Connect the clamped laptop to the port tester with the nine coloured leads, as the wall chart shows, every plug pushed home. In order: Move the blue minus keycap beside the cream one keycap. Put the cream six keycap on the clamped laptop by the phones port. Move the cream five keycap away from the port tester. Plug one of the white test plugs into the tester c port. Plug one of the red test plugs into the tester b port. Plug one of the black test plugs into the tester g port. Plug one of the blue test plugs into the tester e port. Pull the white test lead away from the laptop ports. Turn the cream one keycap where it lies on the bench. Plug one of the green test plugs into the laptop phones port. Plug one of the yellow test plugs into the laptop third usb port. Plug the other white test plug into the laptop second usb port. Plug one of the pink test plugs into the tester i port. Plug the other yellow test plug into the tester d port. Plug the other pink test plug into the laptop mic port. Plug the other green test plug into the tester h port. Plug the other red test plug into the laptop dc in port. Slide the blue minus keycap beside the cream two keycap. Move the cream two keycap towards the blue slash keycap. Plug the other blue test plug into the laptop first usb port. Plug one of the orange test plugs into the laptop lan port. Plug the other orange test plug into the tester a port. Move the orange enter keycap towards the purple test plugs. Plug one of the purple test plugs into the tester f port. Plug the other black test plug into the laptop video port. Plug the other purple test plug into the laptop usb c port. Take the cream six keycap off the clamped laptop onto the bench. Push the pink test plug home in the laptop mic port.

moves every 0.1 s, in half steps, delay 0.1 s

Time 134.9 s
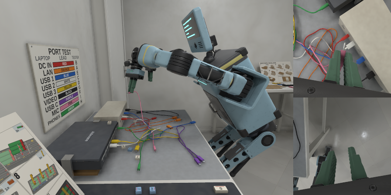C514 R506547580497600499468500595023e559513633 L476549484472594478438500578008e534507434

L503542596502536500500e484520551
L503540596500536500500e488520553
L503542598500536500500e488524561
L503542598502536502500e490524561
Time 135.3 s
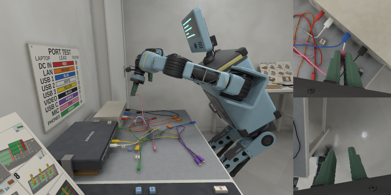C514 R506547580497600499468500595023e559513633 L476559506468594486461500592008e531512446

L503542598502536502500e494526560
L505542597500536500500e498528562
L505540599500536500500e501528568
L503542598502536500500e503534570
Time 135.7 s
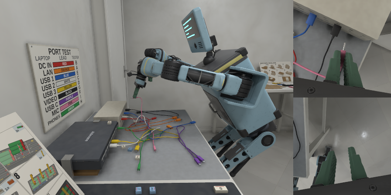C514 R506547580497600499468500595023e559513633 L477568528465594496488500599008e531518461

L504544590502532502500e505534567
L500542558502518502500e505526546
L493540518
L484532475500502500500
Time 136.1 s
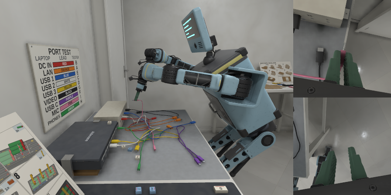C514 R506547580497600499468500595023e559513633 L477577541464593502503499600008e532524471

L477526448
L479522458
L483522481
L490514497
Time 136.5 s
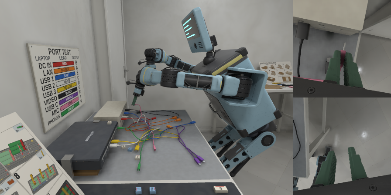C514 R506547580497600499468500595023e559513633 L473583533465594502504499600008e530527465

L496504500
hold
hold
hold
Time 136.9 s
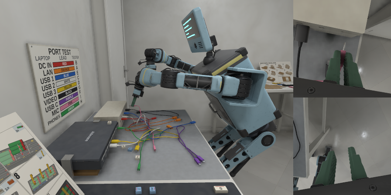C514 R506547580497600499468500595023e559513633 L472583533465593502504499600008e530528465

L496502498500498500500
L492502495
L492504495502498500500
L492504495
L492504493
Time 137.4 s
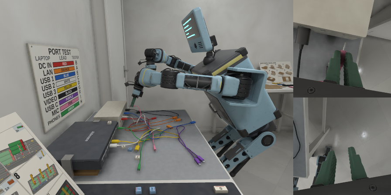C514 R506547580497600499468500595023e559513633 L471584532464593502503498600008e529528465

L490502493500498500500
L490502495
L490502499
L490500501
